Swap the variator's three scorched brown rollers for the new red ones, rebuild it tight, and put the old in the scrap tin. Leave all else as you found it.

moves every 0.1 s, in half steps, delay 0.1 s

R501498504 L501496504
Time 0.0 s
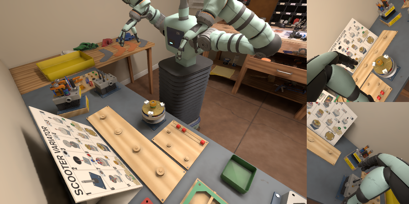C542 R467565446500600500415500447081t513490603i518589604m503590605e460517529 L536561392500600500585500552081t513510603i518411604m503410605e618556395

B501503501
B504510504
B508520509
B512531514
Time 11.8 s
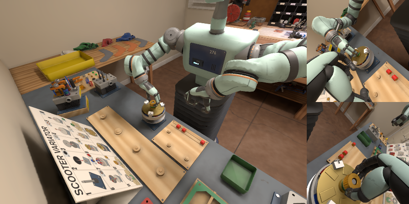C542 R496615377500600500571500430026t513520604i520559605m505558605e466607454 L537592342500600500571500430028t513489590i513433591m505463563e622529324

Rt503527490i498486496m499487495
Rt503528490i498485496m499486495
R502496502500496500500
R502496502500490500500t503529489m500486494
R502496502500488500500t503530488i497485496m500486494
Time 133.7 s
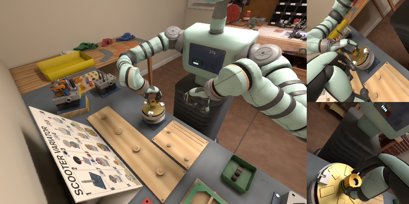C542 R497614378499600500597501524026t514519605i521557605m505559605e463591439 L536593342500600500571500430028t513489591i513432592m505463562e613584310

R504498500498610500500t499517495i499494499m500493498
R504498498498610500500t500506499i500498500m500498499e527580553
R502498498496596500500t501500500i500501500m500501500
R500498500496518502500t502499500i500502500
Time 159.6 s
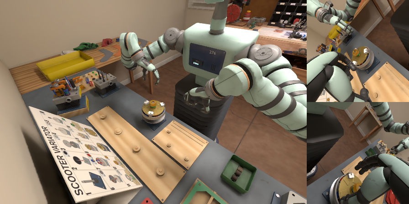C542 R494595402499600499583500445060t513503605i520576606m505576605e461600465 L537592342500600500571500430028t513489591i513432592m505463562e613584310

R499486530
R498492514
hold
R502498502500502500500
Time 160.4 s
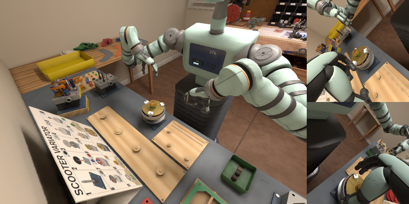C542 R493592408499600500582500443060t513503605i520576606m505576605e461600468 L537593342500600500571500430028t513489591i513432592m505463562e613584309

hold
hold
hold
hold
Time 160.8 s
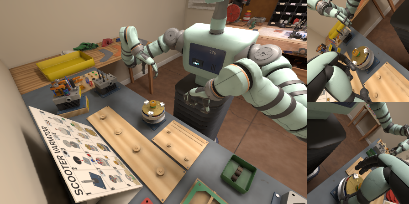C542 R493592408499600500582500443060t513503605i520576606m505576605e461600468 L537593342500600500571500430028t513489591i513432592m505463562e613584309

hold
hold
hold
hold
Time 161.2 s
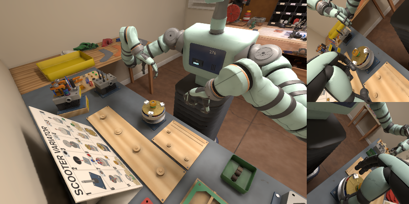C542 R493592408499600500582500443060t513503605i520576606m505576605e461600468 L537593342500600500571500430028t513489591i513432592m505463562e613584309

done
